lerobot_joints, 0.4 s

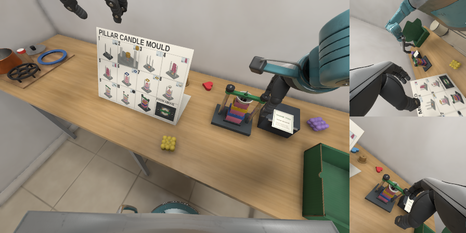R joints 123 54 -99 143 75 -102 115, 392 -230 247, 0 0 -100, 87 -50 0, 59, tips 15 10 124, 21 84 125, 4 84 125. L joints 97 43 -40 108 102 -92 -34, 451 152 419, 46 -3 -89, 7 100 0, 54, tips 15 -12 124, 21 -81 125, 4 -82 125. Torso joints 296. Base. Head 2 54. Camera 145 2 521, 58 2 -81, 3 -100 0
{"right_j1.pos": 123.3, "right_j2.pos": 53.9, "right_j3.pos": -99.4, "right_j4.pos": 142.6, "right_j5.pos": 75.0, "right_j6.pos": -101.5, "right_j7.pos": 114.7, "right_grip.pos": 61, "right_thumb_x.pos": 14.9, "right_thumb_y.pos": 9.8, "right_thumb_z.pos": 124.0, "right_index_x.pos": 21.5, "right_index_y.pos": 83.8, "right_index_z.pos": 125.2, "right_middle_x.pos": 4.0, "right_middle_y.pos": 83.9, "right_middle_z.pos": 125.0, "left_j1.pos": 96.9, "left_j2.pos": 42.8, "left_j3.pos": -40.4, "left_j4.pos": 108.1, "left_j5.pos": 101.5, "left_j6.pos": -91.9, "left_j7.pos": -33.6, "left_grip.pos": 56, "left_thumb_x.pos": 15.2, "left_thumb_y.pos": -12.4, "left_thumb_z.pos": 124.3, "left_index_x.pos": 20.9, "left_index_y.pos": -80.6, "left_index_z.pos": 125.1, "left_middle_x.pos": 3.7, "left_middle_y.pos": -81.5, "left_middle_z.pos": 125.0, "t1.pos": 295.8, "forward.pos": 0.0, "left.pos": 0.0, "turn_left.pos": 0.0, "pan.pos": 1.6, "tilt.pos": 54.5}

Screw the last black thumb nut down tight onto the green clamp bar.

{"done": true}
